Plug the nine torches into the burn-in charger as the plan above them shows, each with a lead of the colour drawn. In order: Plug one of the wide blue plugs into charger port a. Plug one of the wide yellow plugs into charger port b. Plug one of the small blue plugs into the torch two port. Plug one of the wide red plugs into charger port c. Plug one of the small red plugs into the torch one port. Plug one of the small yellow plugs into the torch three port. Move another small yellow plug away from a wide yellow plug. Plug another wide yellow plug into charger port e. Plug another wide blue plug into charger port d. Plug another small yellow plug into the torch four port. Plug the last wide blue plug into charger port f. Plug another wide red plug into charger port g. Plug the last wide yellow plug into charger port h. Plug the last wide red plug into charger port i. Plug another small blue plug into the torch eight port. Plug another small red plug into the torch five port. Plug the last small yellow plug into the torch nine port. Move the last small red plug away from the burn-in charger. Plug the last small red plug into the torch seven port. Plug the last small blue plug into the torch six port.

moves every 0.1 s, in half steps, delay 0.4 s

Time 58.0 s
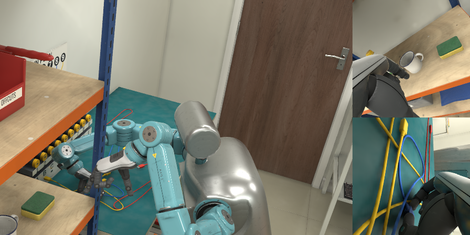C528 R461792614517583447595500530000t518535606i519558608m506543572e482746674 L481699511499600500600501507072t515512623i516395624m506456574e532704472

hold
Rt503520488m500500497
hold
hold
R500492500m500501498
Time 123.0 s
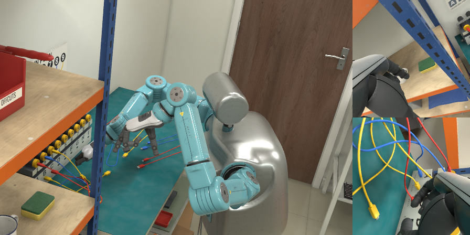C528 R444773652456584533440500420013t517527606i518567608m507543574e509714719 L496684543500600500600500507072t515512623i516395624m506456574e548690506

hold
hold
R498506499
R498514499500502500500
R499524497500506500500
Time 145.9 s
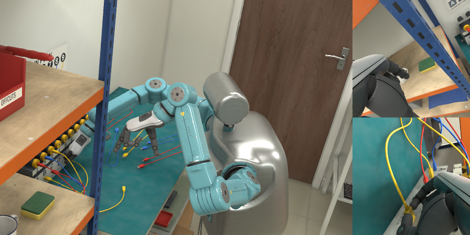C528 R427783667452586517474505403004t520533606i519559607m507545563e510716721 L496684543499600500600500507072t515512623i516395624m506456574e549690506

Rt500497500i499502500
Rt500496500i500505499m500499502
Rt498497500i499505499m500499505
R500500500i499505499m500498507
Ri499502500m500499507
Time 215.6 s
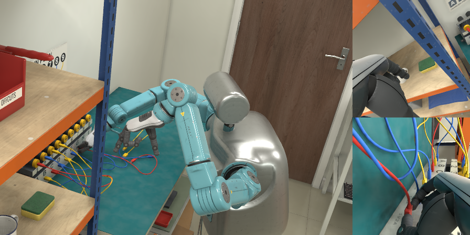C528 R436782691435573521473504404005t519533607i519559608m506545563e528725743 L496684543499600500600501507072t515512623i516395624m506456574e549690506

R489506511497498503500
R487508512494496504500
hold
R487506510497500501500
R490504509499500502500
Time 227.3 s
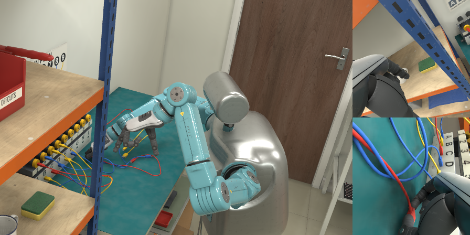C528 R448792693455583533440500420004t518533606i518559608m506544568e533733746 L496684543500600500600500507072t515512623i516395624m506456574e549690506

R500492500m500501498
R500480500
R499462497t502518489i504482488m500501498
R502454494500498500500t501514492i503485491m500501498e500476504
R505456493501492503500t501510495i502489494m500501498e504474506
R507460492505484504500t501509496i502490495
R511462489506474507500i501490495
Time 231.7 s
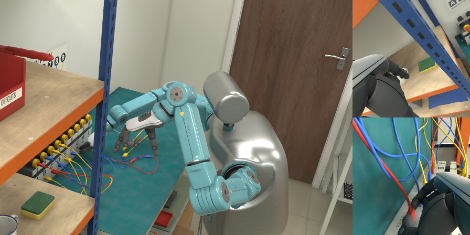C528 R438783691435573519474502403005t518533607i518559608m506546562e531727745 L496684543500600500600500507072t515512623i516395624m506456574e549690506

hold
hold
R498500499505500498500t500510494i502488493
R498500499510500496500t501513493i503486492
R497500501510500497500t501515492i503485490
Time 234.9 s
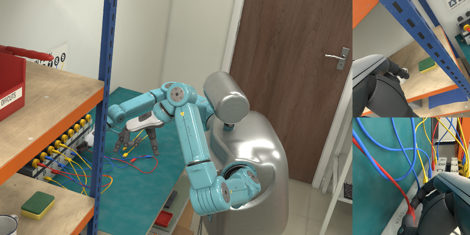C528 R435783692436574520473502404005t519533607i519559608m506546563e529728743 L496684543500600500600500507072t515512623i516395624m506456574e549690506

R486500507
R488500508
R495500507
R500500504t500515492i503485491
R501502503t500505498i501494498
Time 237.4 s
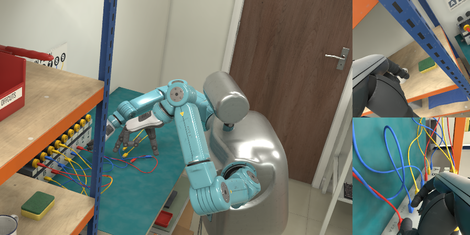C528 R446776690435574519474503403013t518527606i517567608m506543574e536726749 L496684543500600500600500507072t515512623i516395624m506456574e549690506

R538506517498442499500t499500500
R536506517497438501500
R535504516497436501500
R535504516498434499500
R535506516498436499500
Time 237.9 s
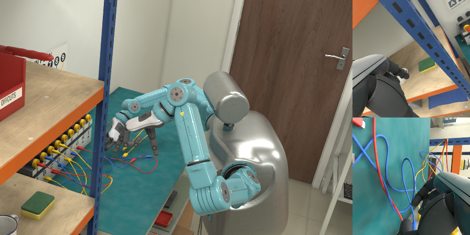C528 R459777693433574494513503401016t518525606i517569608m506543574e545725754 L496684543500600500600500507072t515512623i516395624m506456574e549690506

R536510519498438499500
R536510519501438498500
R538510517501442498500
R539510516501452498500
R541510516501464498500e489496496
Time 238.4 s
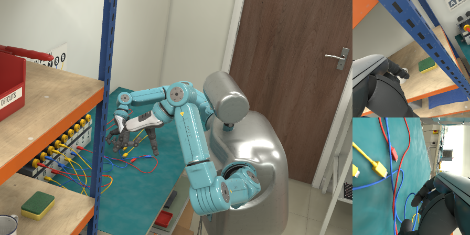C528 R469778696448573456565501424016t517525606i517569608m506543574e543728752 L496684543500600500600500507072t515512623i516395624m506456574e549690506

R543510517503476499500
R539508516503488499500
R532506511
R519504506
hold
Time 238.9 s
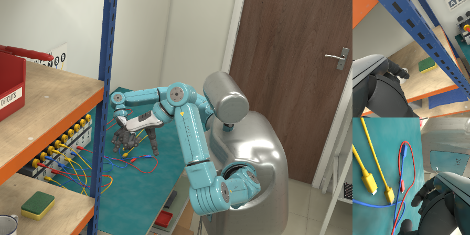C528 R479780699470573438590500456016t517525606i517569608m506543574e537730749 L496684543500600500600500507072t515512623i516395624m506456574e549690506

hold
R500500500
hold
R500502500t500503500i500497500
R500512500t500504499i500496499m500500499
R500524500t500502500i500498500m500501500
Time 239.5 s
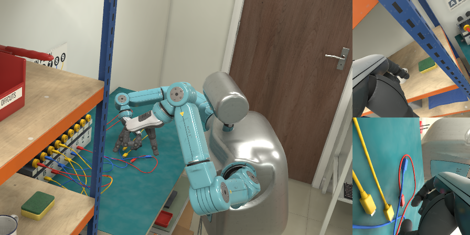C528 R486782702473574438592500461016t517525606i517569608m506543574e541729751 L496684543500600500600500507072t515512623i516395624m506456574e549690506

R498534499497498501500t501504498i501496498m500500499
R499540497t501508497i501492496m500500497
R501534498500498500500t500499500i500501500m500500501
R500522500
R500512500t500494503m500500502
R500510500t502494504i500501501
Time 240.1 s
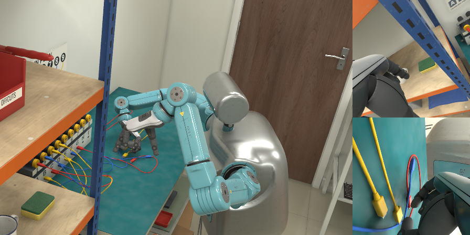C528 R486787701474573437592500462010t517529605i518564607m506544574e541731751 L496684543500600500600500507072t515512623i516395624m506456574e549690506

Rt502500504i500496501
hold
Ri501495500
Rt503501503i501494500
Rt503501503
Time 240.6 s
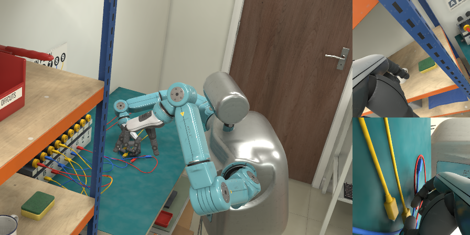C528 R486790701474573437593500462008t515531603i518566608m506543574e540732750 L496684543500600500600500507072t515512623i516395624m506456574e549690506

R501510498i500495500
Rt503501503i500499500
Rt503501502
Rt503502502i500500499
Rt503502502
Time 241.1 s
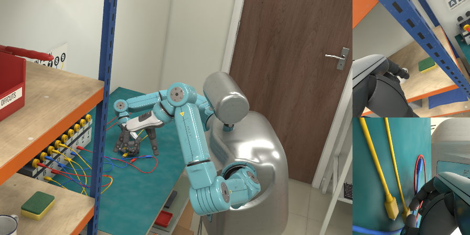C528 R486790701474573437593501462001t515535604i518558608m507543574e540732750 L496684543500600500600500507072t515512623i516395624m506456574e549690506

hold
Rt503502503
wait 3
Rt503496502
Rt504504499i501492496m500500498
Rt505511494i503486491m500500497
Rt506516491i504482488m500500497
Rt505513493m500500497
Rt504512495i503484490m500500497
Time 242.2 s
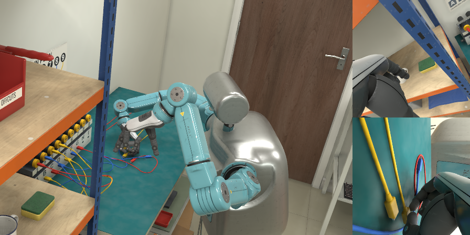C528 R486790701474573437593500462000t514539604i518558608m507543574e540732750 L496684543500600500600500507072t515512623i516395624m506456574e549690506

Rm500500497
Rm500500497
Rt505512493i504483489m500500497
Rm500500497
Rt505513493m500500497
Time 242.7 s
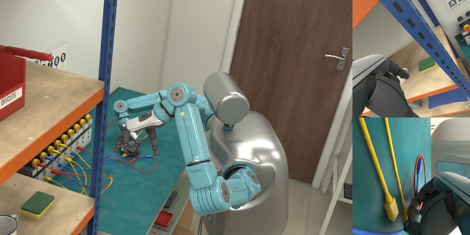C528 R486790701474573437593500462000t515544601i519554606m507543569e540733750 L496684543499600500600500507072t515512623i516395624m506456574e549690506

hold
Rm500501498
Ri504482488
R497502501
Rm500501499
R497502501t505514491
Rt505515490
R500500500i504484489
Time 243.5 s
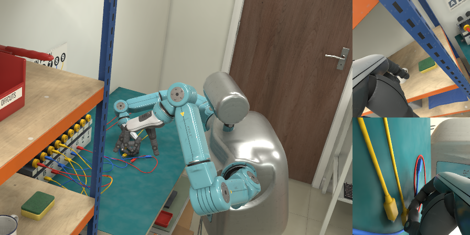C528 R486790701474573437593500462000t515544602i519554607m507544563e540733750 L496684543499600500600500507072t515512623i516395624m506456574e549690506

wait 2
Ri504485489
Rt505514490
Rt504510492i503490492m500499502
Rt502496498i500504498m500498504
Rt501483502i499517501m500499509
Rt500480504i498521503m500499506
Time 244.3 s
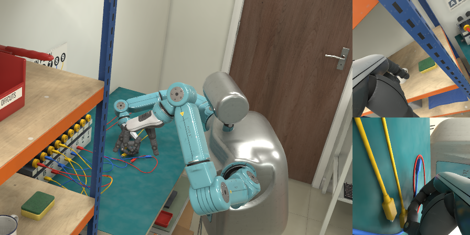C528 R486790701474573437593500462000t515544604i519551606m507545562e540732750 L496684543500600500600500507072t515512623i516395624m506456574e549690506

Rt500483504i498516503
Rt501488502i499506501m499500505
hold
Rt503496501
Rt503499501i500499500
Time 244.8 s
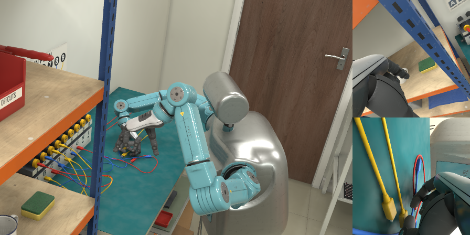C528 R486790701474573437593500462012t516529605i518568608m507543570e540732750 L496684543500600500600500507072t515512623i516395624m506456574e549690506

Rt503502500
Rt502503500
Rt502504500i500499500
Rt502504500
Rt502504500
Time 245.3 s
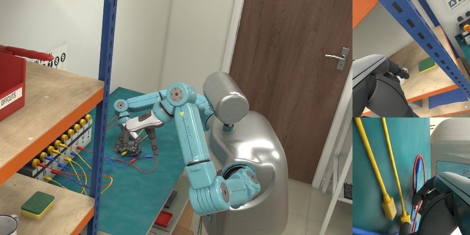C528 R486790701474573437593500462021t517521606i517570608m506543575e540732750 L496684543500600500600500507072t515512623i516395624m506456574e549690506

Rt503504500
hold
Rt503502501
Rt502501502
R499502502t502500502
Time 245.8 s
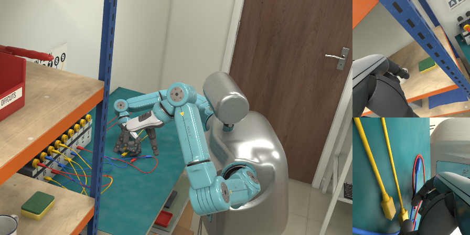C528 R486789701474573437593500462016t517525605i517569608m506543575e540732750 L496684543500600500600500507072t515512623i516395624m506456574e549690506

R499498502t502499502
R499486502
R499468502t502498502
R500462500t499498500
R501470498
R500484500t498499499
hold
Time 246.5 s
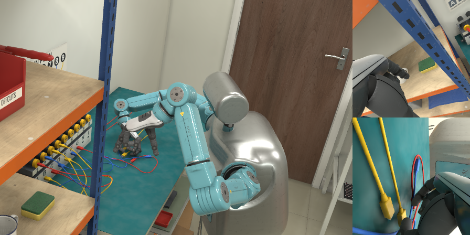C528 R486788701474573437593500462015t519527607i517569608m506543575e540732750 L496684543500600500600500507072t515512623i516395624m506456574e549690506

hold
R498508499500504500500t500501500i500498500
R496516500500506500500t500502499i500498499m500500499
R496522500500512500500t501507498i501493497m501500497
R497526501500516500500t500501499i500498499m501500500
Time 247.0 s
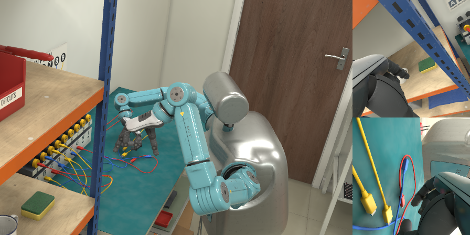C528 R486782701474573437593500462016t517525607i517569608m506543575e541730751 L496684543500600500600500507072t515512623i516395624m506456574e549690506

R499526502500514500500t500506498i501494498m500500499
R497524501500510500500t500498501i500502501m500500502
R498522499t500501500i500498500m499500500
R500518500t500497502i499503502m500500501
R500512500
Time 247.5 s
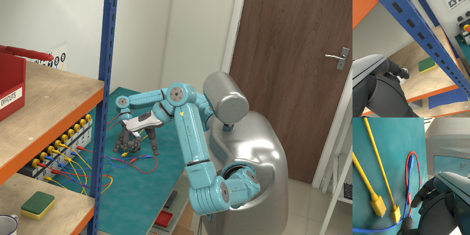C528 R485786701470573439590500456011t518529606i518565606m506543573e542731752 L496684543500600500600500507072t515512623i516395624m506456574e549690506

hold
hold
Rt500503500i500497500
Rt500505500i500495500
Ri501495500
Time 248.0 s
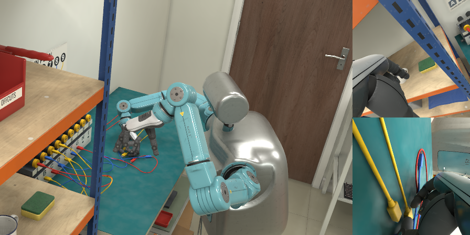C528 R485791702467573441587500451011t517528606i517565608m506543574e543733752 L496684543500600500600500507072t515512623i516395624m506456574e549690506

Ri501495500
Ri501495500
Rt500497500i500499500
Rt501504497i501493496m500500499
Rt502513493i503487492m500500497
Rt503519489i504483488
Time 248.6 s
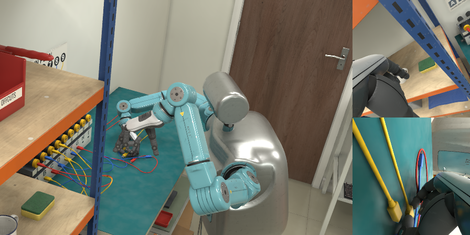C528 R485791702467573441587500451005t517532607i518562608m506543574e543732752 L496684543500600500600500507072t515512623i516395624m506456574e549690506

Rt502516492i503485491m500500497
Rt501517490i501483489m500500497
Rt501514493i503486492m500500497
Rt501513493m500500497
Rt501511494i502488493m500500497
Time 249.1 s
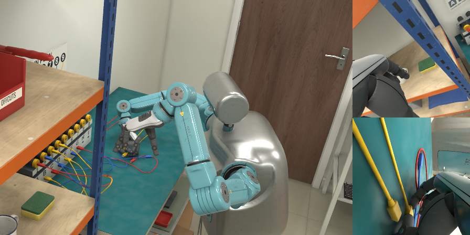C528 R484791702466573441587500451003t518533606i520560607m506543572e543732752 L496684543500600500600500507072t515512623i516395624m506456574e549690506

Rt501513493i501486492m500500497
Rt501515492i501485490m500500497
Rt502517490i502483488m500500497
Rm500501498
R502498501t502519489i502480488m500501498
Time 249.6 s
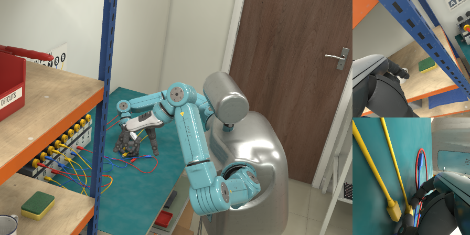C528 R485791702466573441587500451003t518533606i520560608m506543568e543732752 L496684543500600500600500507072t515512623i516395624m506456574e549690506

R500486500t501518490i503481489
R494474500t501516491i503483490m500501499
R486462499t500512494i502487493m500501498
R479462498500504500500t500509495i501490494m500501499
R474466496500512500500
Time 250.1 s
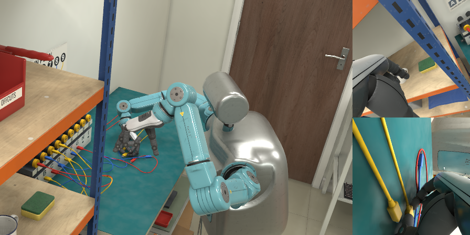C528 R485791702467573441587500451004t519533606i518560608m506544563e543732752 L496684543500600500600500507072t515512623i516395624m506456574e549690506

R474472496498522499500
R474474496500532500500
R474476496500542500500t501510495i502489494m500500501
R473476493500552500500t501509495i502490494
R473478493501558498500t501511494i503488493
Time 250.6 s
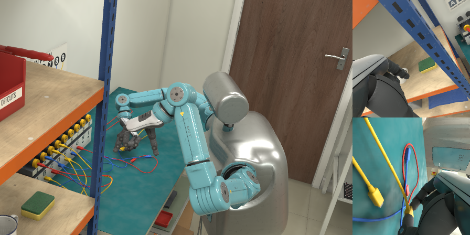C528 R481783701464573442585500448004t518533606i518560608m506545562e542731752 L496684543500600500600500507072t515512623i516395624m506456574e549690506

R471478493501562498500t501513493i503486492
R471480493502564501500t501515492i503485490
R471482493502564501500t501517491i501483489
R469482492500562500500t502519489i501482487
R467482491500560500500t502520488i504481487
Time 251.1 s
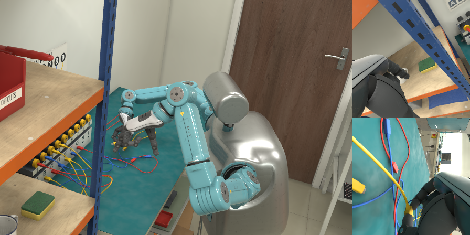C528 R472776701445574461557500418004t518533606i519559608m506545563e549727755 L496684543500600500600500507072t515512623i516395624m506456574e549690506

R467482491500554500500e490490498
R464482492498548499500t503520488
R463484496498538499500
R463488500498528499500
R459490505500516500500t502518489i504482488
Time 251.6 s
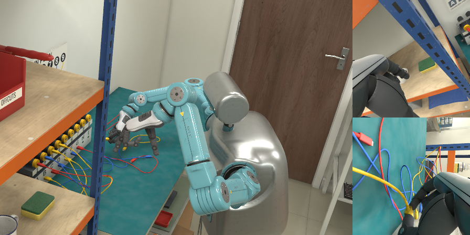C528 R464772700434575499503501400004t518533607i519559609m506545563e555725757 L496684543500600500600500507072t515512623i516395624m506456574e549690506

R456498508t501514492i503485491m500500499
R460504510500502500500t500510495i502489494
R468506509t500509495i502490494
R480504507
hold
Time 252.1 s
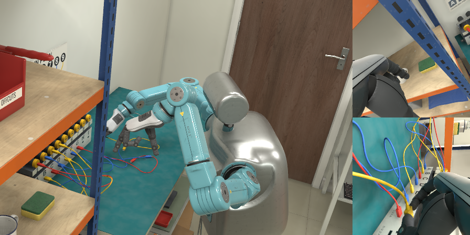C528 R454768700436575518473500404004t519533607i518559608m506545563e548724755 L496684543500600500600500507072t515512623i516395624m506456574e549690506

hold
hold
R500508500
R500518500
R497530501503500499500
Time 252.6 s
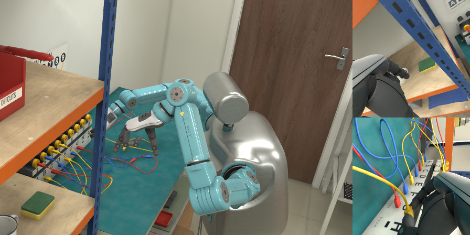C528 R447769702437575518472500404005t518533607i518559608m506545562e543725753 L496684543500600500600500507072t515512623i516395624m506456574e549690506

R497536501
R498540499503500497500
R497540501503498497500
R493534501503498499500
R488524504
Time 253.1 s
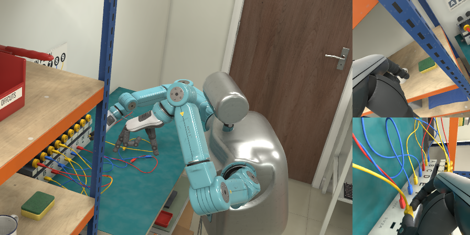C528 R446773702437575519473501404005t518533607i518559608m506545562e543726752 L496684543500600500600500507072t515512623i516395624m506456574e549690506

R483514506
R478508506e484496491
R481502505e484496491
R487500506
R494500504
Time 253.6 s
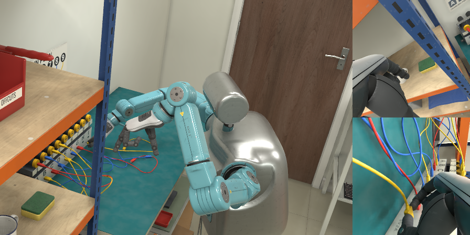C528 R444782703438576520473504404005t518533607i518559608m506545562e540729751 L496684543500600500600500507072t515512623i516395624m506456574e549690506

hold
Rt500511494i502488493m500500501
Rt500513493i503486491
Rt500515492i503484490
R497500501503500499500t501518490i504482488
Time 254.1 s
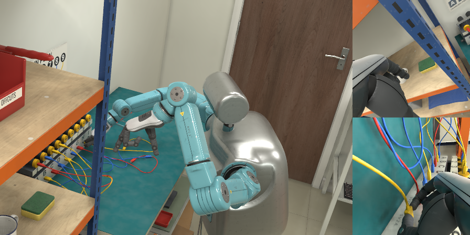C528 R441782704438576520474504404005t518533607i518559608m506545562e537729749 L496684543500600500600500507072t515512623i516395624m506456574e549690506

R497500501505500498500t501520488i503480486
Ri503481486
hold
R497502501
R495502502
R492502503
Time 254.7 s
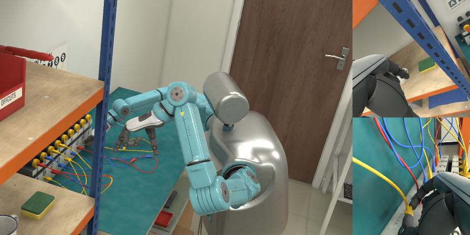C528 R441782704438576521474505404004t518533606i519559608m506545563e537728749 L496684543500600500600500507072t515512623i516395624m506456574e549690506

R491502505
R490502504
R490502504
hold
R491502505
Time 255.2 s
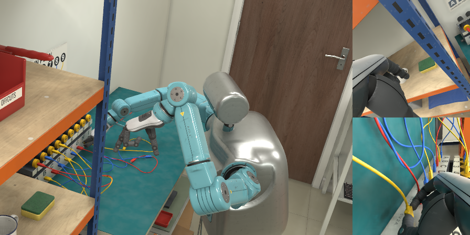C528 R440782704438576522474506404004t518533607i518559608m506545563e537728749 L496684543500600500600500507072t515512623i516395624m506456574e549690506

hold
hold
R491502507
R488500508501500498500
hold
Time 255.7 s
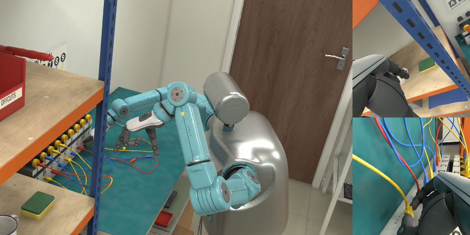C528 R440782704438576521474506404005t519533607i518559608m506545563e536729748 L496684543499600500600501507072t515512623i516395624m506456574e549690506

hold
hold
R486502507504500501500
R486502509
hold
hold
